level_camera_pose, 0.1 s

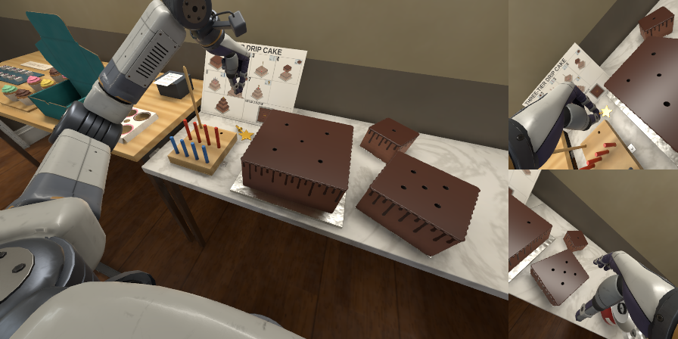R 435 160 201, 0 100 0, 36 0 93, 96, tips 15 -12 123, 21 106 124, 4 106 125, -13 107 122, -28 104 102. L -44 251 523, 0 100 0, -60 0 -80, 0, tips 15 -41 124, 17 -53 126, 6 -43 68, -10 -41 60, -22 -40 55. Base. Camera 508, 0 74 67, 100 0 0
R609540300500600500536500593096t500500500i500500500m500500500r500500500l500500500 L489563381500600500440500420000t500500500i500500500m500500500r500500500l500500500 B500500500

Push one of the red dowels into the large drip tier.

L484568381500600500440500420005t500511500i498488500m500500505r500500501l501501504
